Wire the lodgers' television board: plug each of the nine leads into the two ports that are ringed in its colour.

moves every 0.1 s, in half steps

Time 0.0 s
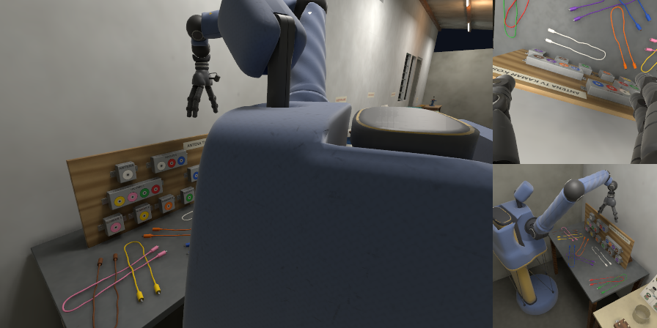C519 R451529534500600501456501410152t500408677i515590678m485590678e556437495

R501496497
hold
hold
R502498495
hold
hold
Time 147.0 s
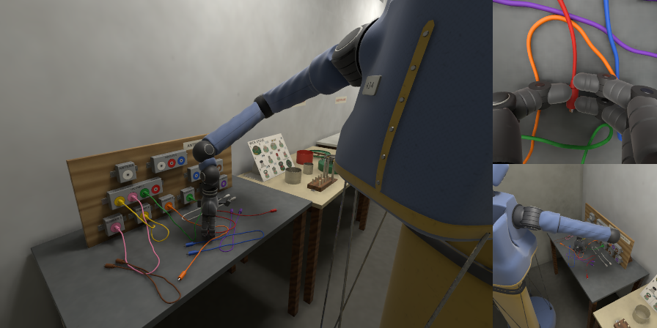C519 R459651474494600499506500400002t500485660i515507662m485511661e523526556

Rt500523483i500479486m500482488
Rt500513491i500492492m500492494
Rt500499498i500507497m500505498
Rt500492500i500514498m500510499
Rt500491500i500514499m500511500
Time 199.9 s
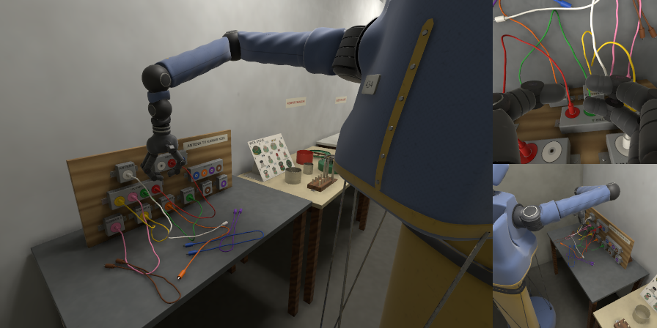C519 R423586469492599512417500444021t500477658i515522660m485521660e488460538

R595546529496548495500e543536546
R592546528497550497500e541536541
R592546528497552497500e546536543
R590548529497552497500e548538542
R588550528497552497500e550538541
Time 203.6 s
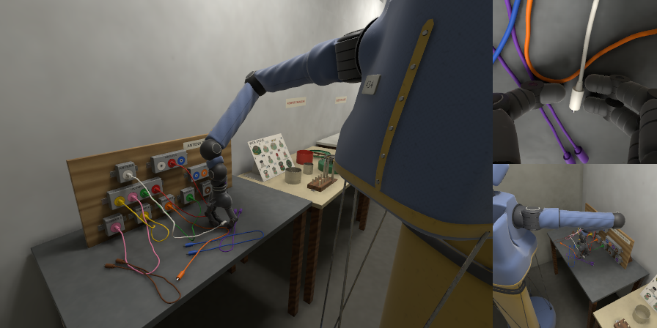C519 R471652489503600505415500553021t500477658i515521659m485521660e513499557

R493498479i500501501
R494498483
R498498492i500501502
R503498501
R506500504
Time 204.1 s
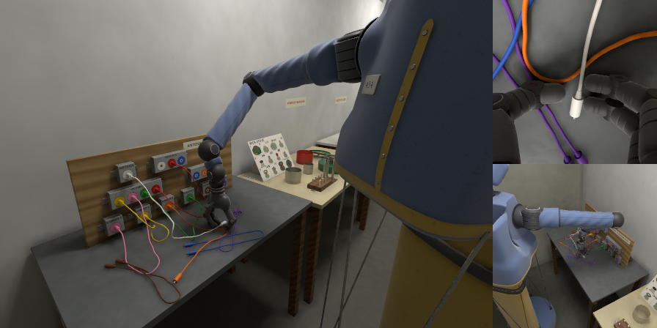C519 R470652487503600505415500553021t500477659i515520660m485521660e511500556

R505500502
Ri500502502
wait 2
R501496502
R497494503i500503502
R495496504
R497502503
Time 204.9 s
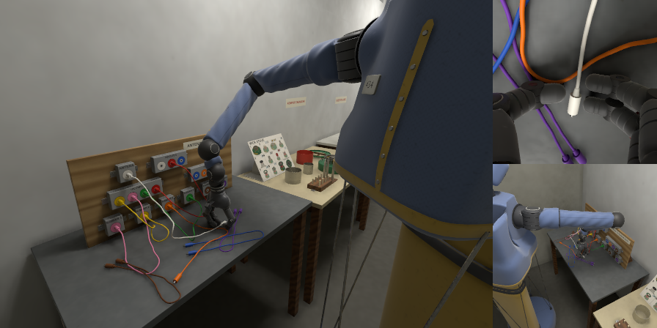C519 R470652487503600505415500553021t500477659i515522661m485521660e512499556

hold
hold
hold
Rt500505500i500496501m500495500
R502500499
Ri500495500m500495500
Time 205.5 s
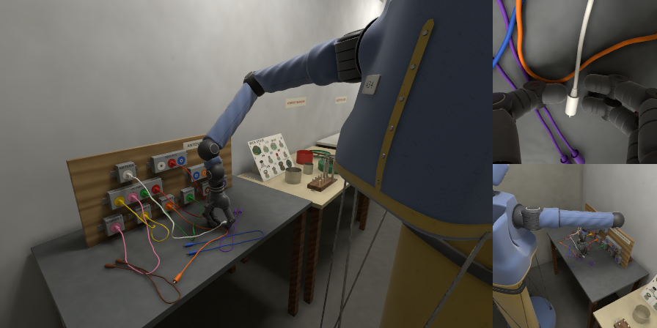C519 R469652488503600505415500553015t500481659i515519660m485518660e512500556

Rt500503500i500495500m500495500
Rt500503500i500496500m500495500
Rt500503500i500496501m500495500
Rt500498500i500496501m500501500
Rt500498500i500496501m500501500
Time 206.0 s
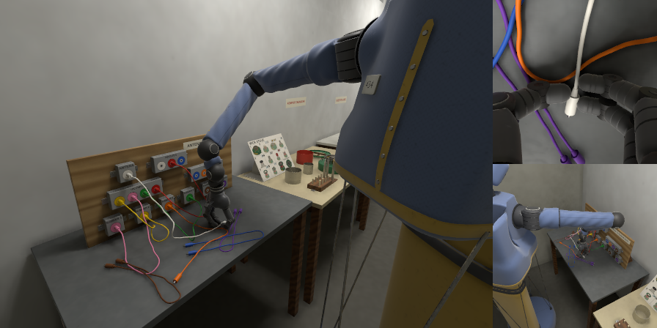C519 R469652488503600505415500553007t500483659i515513660m485514661e512500556

Ri500495500
Ri500495500
Ri500495501
Ri500496501
Ri500496501
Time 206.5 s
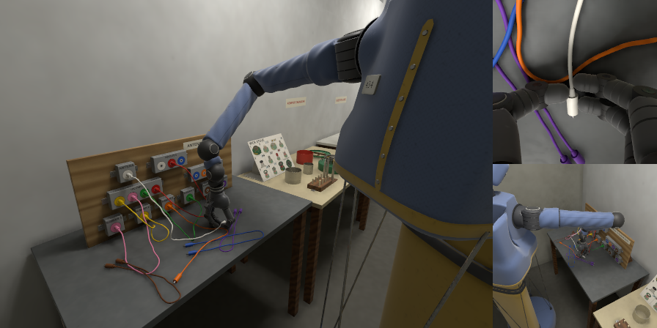C519 R469652488503600505415500553006t500482659i515506660m485515660e512500556

Rt500504498i500498499m500497498
Rt500505498
Rm500497499
Rm500497499
hold
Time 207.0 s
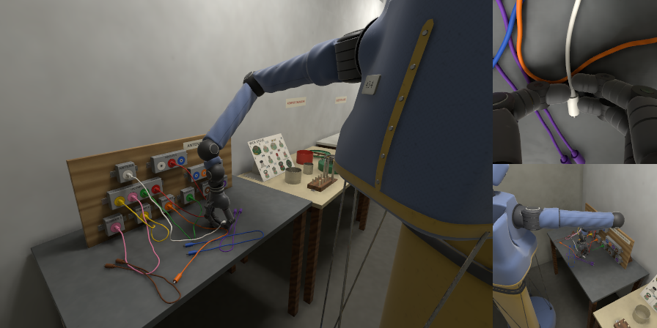C519 R469652488503600505415500553003t500484658i515505659m485514660e512500556

hold
R502480499
R502458499500498500500e510482508
R499432498500494500500t500503499m500497499e518468516
R496412495500488500500t500504499i500498499e524464520
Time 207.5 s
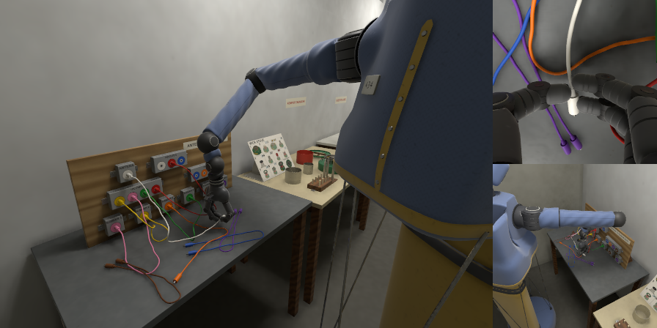C519 R469642488503600505413500550002t500484658i515505660m485513660e514496558

R487398495500480500500t500504498i500497499m500496499e519462513
R477396493500472500500t500505498
R466398489500466500500i500496498m500495498
R458404486502464499500t500506497i500496498m500494498
R449412480502462499500i500495497m500494497
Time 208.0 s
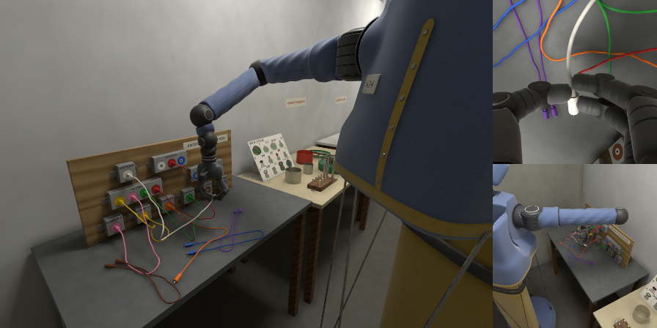C519 R460615486501600505403499524001t500485659i515505660m485513660e518487561

R441420472499460498500t500507496m500493497e465470481
R435430468499460498500i500494497
R430436464500460500500t500508496
R430442462501458502500m500492497
R429444460501458502500t500509495i500494496m500492496
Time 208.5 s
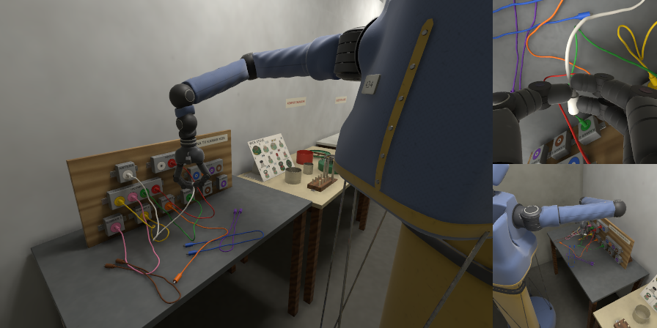C519 R444600478499600504401500489001t500485659i515504660m485513661e506480554

R426448459500460500500t500510495i500493496m500491496e443474458
R423452458500460500500t500510494m500491495
R421454457501460502500t500511494i500492496m500490495e447472456
R421456457501462502500e442450445
R415454460501466502500t500512493i500492495m500489494e441430439
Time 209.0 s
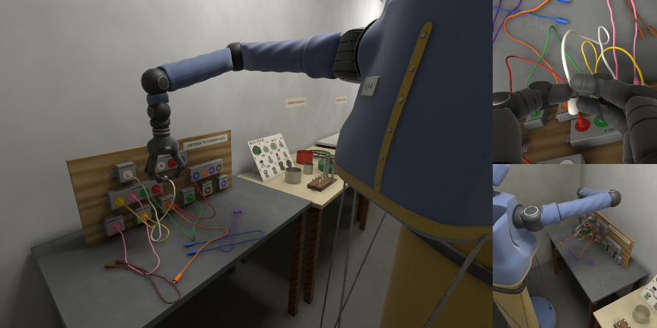C519 R420586467498600504413500451000t500485659i515504660m485513661e491470542

R409456465499468503500i500491494e445440439
R407476479500472500500e450474444
R408494496500476500500t500513492m500488494e455496450
R419510515e469506466
R436520528499496503500t500514491i500490493m500487493
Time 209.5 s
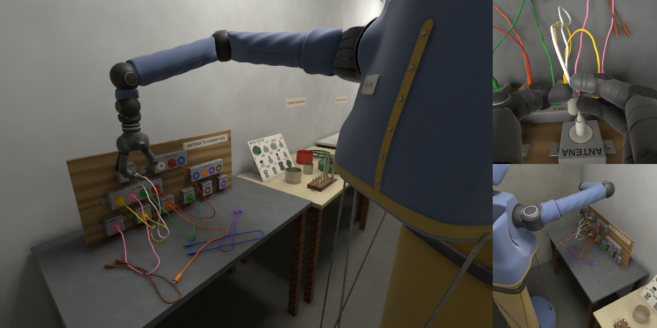C519 R397583464498600503425500434000t500486659i515503660m485513660e478462527

R456522529
R473516523
R479510521t500516491i500490494m500487494
hold
Rt500517490i500490493m500486493
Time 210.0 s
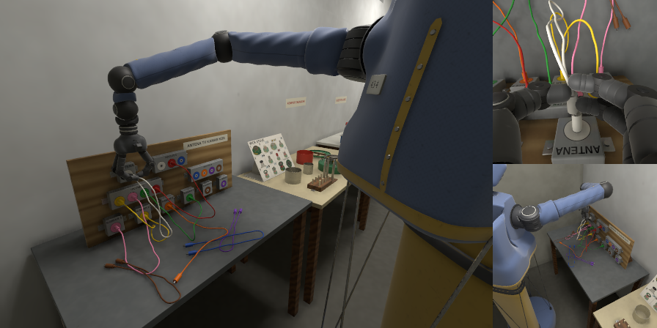C519 R393586467497600503425499434000t500484659i515501659m485512660e476464525

hold
Rt500519490i500490493m500486493
R478508519
R473510522501500502500t500520489i500489492m500485492
R468514526504498505500
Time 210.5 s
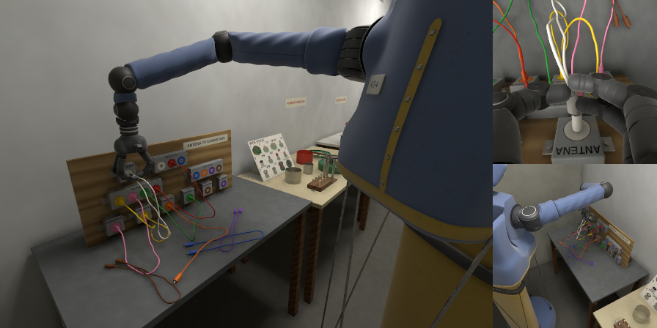C519 R393586467495600504425499434000t500484658i515501659m485512660e476464526

R464514528504498505500
R496502500499500498500t500521488i500489492m500484492
hold
R496504502t500521486i500487491m500483490
hold
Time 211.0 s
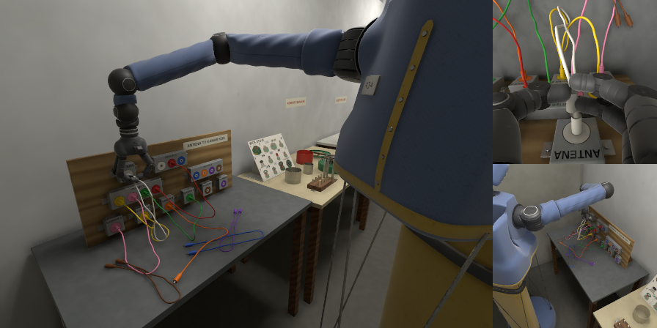C519 R393587467495600505426500433000t500484659i515503660m485511660e476464526

Rt500523485i500485489m500483490
hold
hold
Rt500523484i500484488m500482489
hold
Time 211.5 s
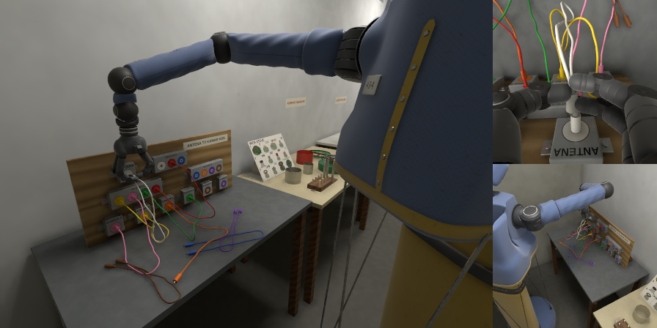C519 R393587466495600505426500433000t500485659i515502660m485511660e476464526

Rt500524483i500483488m500481489
hold
hold
hold
hold
hold
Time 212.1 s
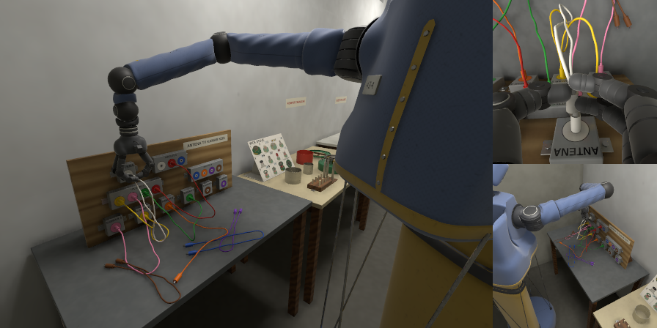C519 R393586466495600505426499433000t500485659i515502660m485511660e476464526

hold
hold
hold
hold
hold
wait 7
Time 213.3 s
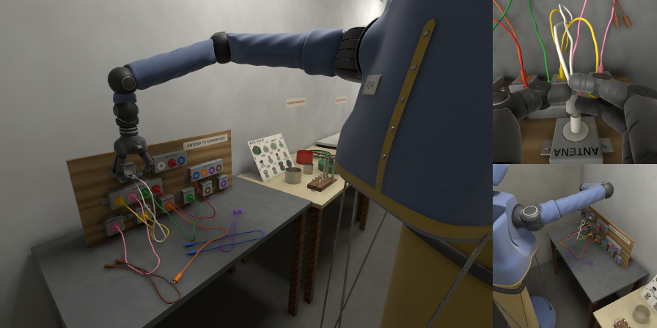C519 R393586466495600505426500433000t500485659i515502660m485511660e476464526

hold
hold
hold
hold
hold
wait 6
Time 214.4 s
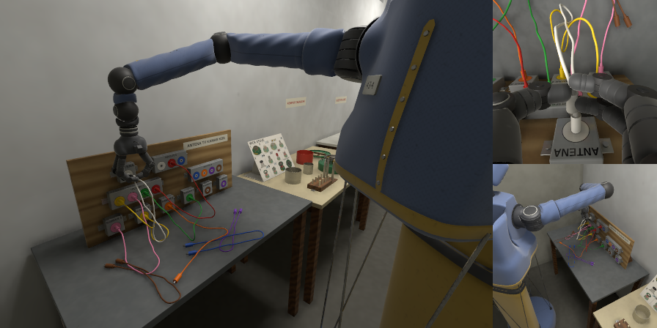C519 R393587466495600505426500433000t500485659i515502660m485511660e476464526

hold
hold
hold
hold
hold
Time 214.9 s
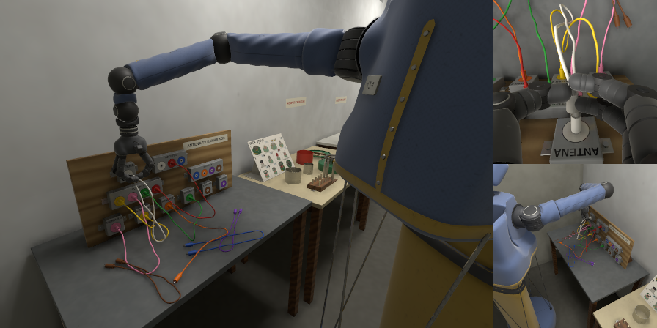C519 R393587466495600505426500433000t500485659i515502660m485511660e476464526

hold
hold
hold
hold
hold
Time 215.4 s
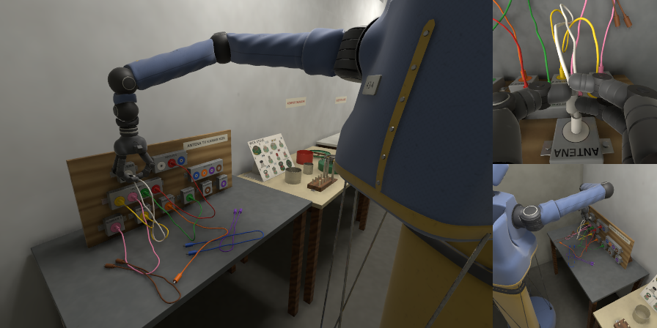C519 R393587466495600505426500433000t500485659i515502660m485511660e476464526

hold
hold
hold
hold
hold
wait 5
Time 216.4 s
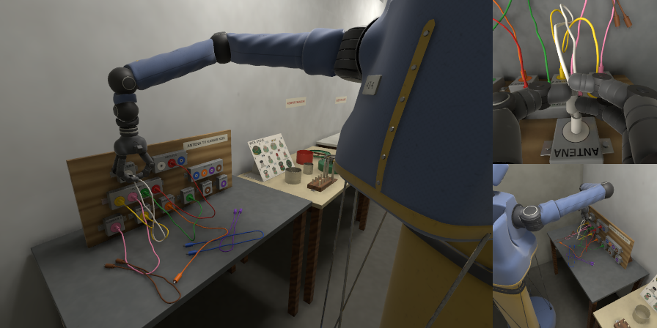C519 R393587466495600505426500433000t500485659i515502660m485511660e476464526

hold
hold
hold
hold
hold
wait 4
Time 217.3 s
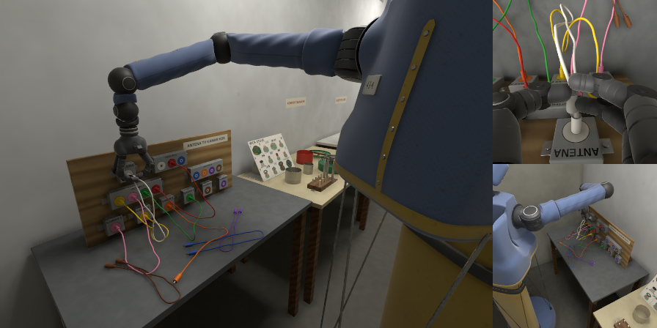C519 R393587466495600505426500433000t500485659i515502660m485511660e476464526

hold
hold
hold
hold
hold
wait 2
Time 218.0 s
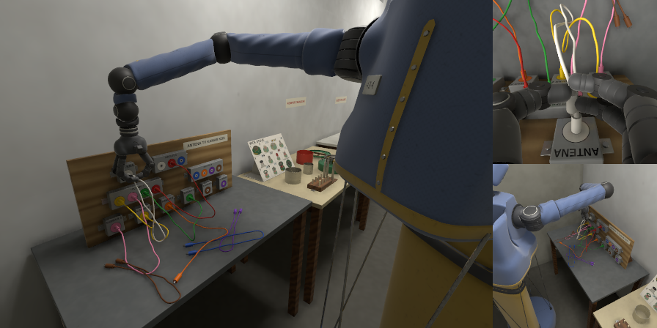C519 R393587466495600505426500433000t500485659i515502660m485511660e476464526

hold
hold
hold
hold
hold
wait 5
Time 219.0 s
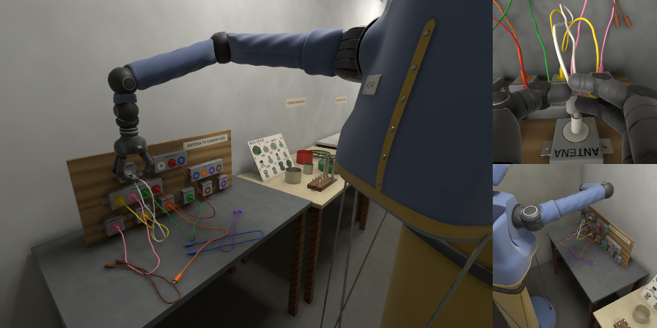C519 R393587466495600505426500433000t500485660i515502660m485511660e476464526

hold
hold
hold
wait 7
R505492496
R517484490
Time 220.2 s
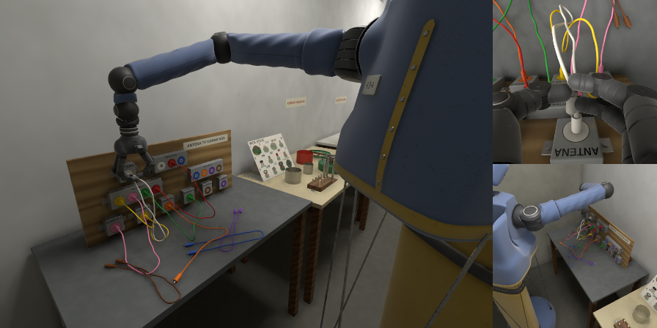C519 R393586466495600505426499433000t500485660i515501660m485511660e476464526

R541476494t500525482i500483487m500480488
R563472504503498497500t500524483i500484488m500481489e526486528
R573474528504494494500t500521486i500487491m500484491e534486535
R571480549505492491500t500518488i500489492m500486492e534496535
R563490565507494490500t500520486i500487491m500484491e538502540
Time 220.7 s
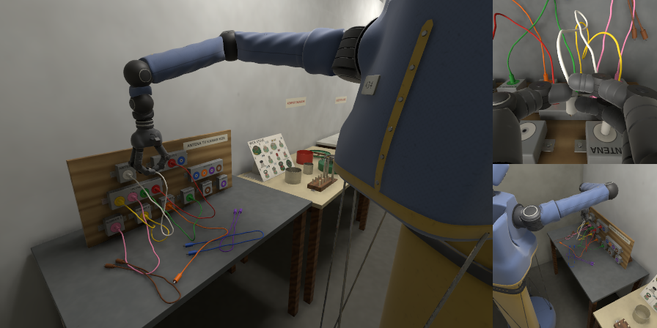C519 R409581473499600507429504430000t500485660i515502660m485511660e484461534

R553498572507494490500t500522484i500485489m500482489e533506533
R542504576507492490500t500524482i500484488m500481488e532506531
R533508577507494492500t500525481i500483487m500480487e531506530
R515514566505496496500
R496516553t500523484i500485489m500482489
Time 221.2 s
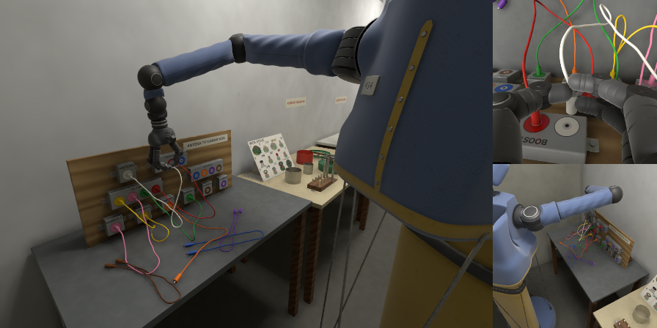C519 R417583491504599512433511427000t500485660i515501660m485511660e494462543

R486514535t500519487i500488491m500485491
R485510520502500499500t500516489i500490493m500487493
R490504507t500514492i500493495m500489495
hold
R504496498t500514491
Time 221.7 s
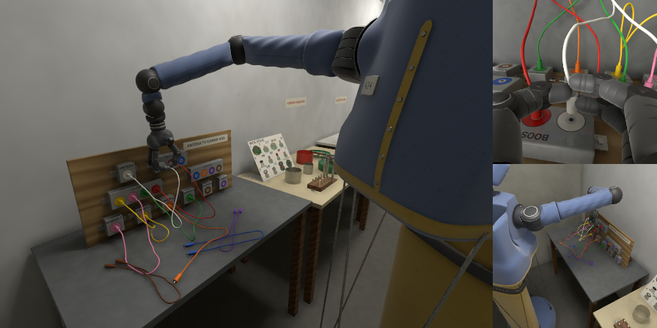C519 R413586497505599512433512427000t500485661i515502660m485511661e493463543

Rm500489494
hold
hold
R502496495
R502496495
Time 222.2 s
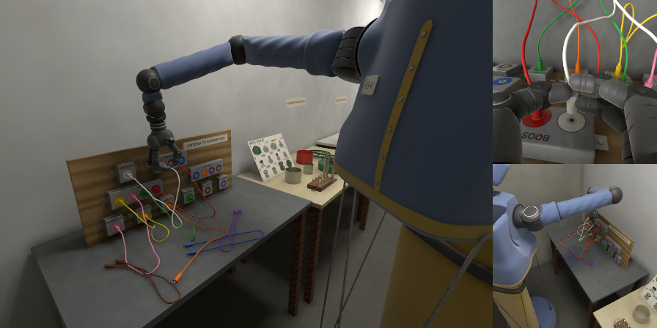C519 R414586497505599512433512427000t500485661i515502660m485511661e493463543

hold
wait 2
R500496500501500502500
R499498503502500504500
R499498503503500503500
R499498503
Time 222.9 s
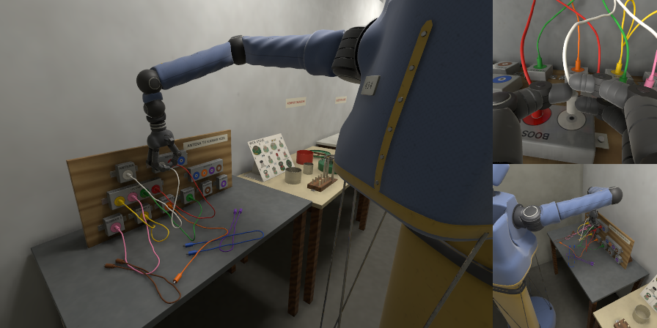C519 R413586498503599514433512427000t500485661i515502660m485511661e493463543

R497496503501500502500
R495496504
R492496506
R491496509
R491496509t500515490i500491493m500488493
